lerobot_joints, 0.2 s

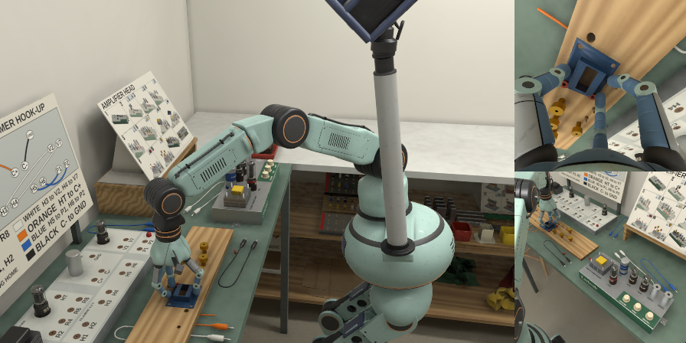R joints -51 52 54 -8 68 44, 404 510 902, 0 0 -100, 99 16 0, 49, tips 0 -56 147, 18 11 146, -17 10 146. Torso joints 241. Base. Camera -87 1375 1668, 27 -86 -42, -96 -29 -1
{"j1.pos": -50.5, "j2.pos": 52.1, "j3.pos": 54.2, "j4.pos": -7.9, "j5.pos": 67.9, "j6.pos": 44.1, "grip.pos": 34, "thumb_x.pos": 0.0, "thumb_y.pos": -56.1, "thumb_z.pos": 146.7, "index_x.pos": 18.1, "index_y.pos": 10.6, "index_z.pos": 146.5, "middle_x.pos": -17.1, "middle_y.pos": 10.1, "middle_z.pos": 146.4, "t1.pos": 240.7, "forward.pos": 0.0, "left.pos": 0.0, "turn_left.pos": 0.0}

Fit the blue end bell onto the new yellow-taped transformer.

{"j1.pos": -50.5, "j2.pos": 52.1, "j3.pos": 54.5, "j4.pos": -7.9, "j5.pos": 67.7, "j6.pos": 44.4, "grip.pos": 35, "thumb_x.pos": 0.0, "thumb_y.pos": -55.9, "thumb_z.pos": 146.7, "index_x.pos": 17.6, "index_y.pos": 10.4, "index_z.pos": 146.3, "middle_x.pos": -17.7, "middle_y.pos": 10.5, "middle_z.pos": 146.5, "t1.pos": 240.7, "forward.pos": -0.1, "left.pos": -0.1, "turn_left.pos": 0.0}
